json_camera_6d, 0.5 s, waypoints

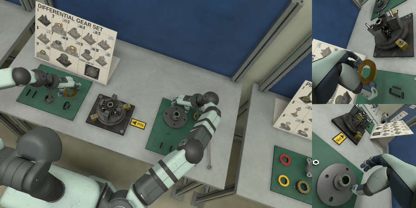R 113 21 1198, -14 43 89, -87 -48 9, 48, tips 13 9 104, 20 70 105, 5 70 105, -8 34 55. L -391 -54 1128, -14 43 89, -84 42 -34, 35, tips 13 -7 95, 13 -72 95, 6 -37 53, -8 -36 46. Base. Camera 2039, 13 -43 -89
{"right": {"position": [0.113, 0.021, 1.198], "rotation": [-0.464, 0.768, -0.441, -0.875, -0.476, 0.091], "gripper": 0.048, "thumb": [0.013, 0.009, 0.104], "index": [0.020, 0.070, 0.105], "middle": [0.005, 0.070, 0.105], "ring": [-0.008, 0.034, 0.055]}, "left": {"position": [-0.391, -0.054, 1.128], "rotation": [0.523, 0.795, -0.308, -0.841, 0.424, -0.335], "gripper": 0.035, "thumb": [0.013, -0.007, 0.095], "index": [0.013, -0.072, 0.095], "middle": [0.006, -0.037, 0.053], "ring": [-0.008, -0.036, 0.046]}, "base": [0.000, 0.000, 0.000]}

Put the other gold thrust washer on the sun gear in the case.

{"right": {"position": [0.114, 0.022, 1.198], "rotation": [-0.464, 0.768, -0.442, -0.875, -0.476, 0.091], "gripper": 0.048, "thumb": [0.013, 0.009, 0.104], "index": [0.020, 0.069, 0.105], "middle": [0.005, 0.070, 0.105], "ring": [-0.009, 0.034, 0.056]}, "left": {"position": [-0.233, -0.026, 1.109], "rotation": [0.465, 0.822, -0.329, -0.875, 0.370, -0.312], "gripper": 0.020, "thumb": [0.013, -0.015, 0.095], "index": [0.014, -0.063, 0.094], "middle": [0.006, -0.037, 0.053], "ring": [-0.008, -0.036, 0.046]}, "base": [0.000, 0.000, 0.000]}
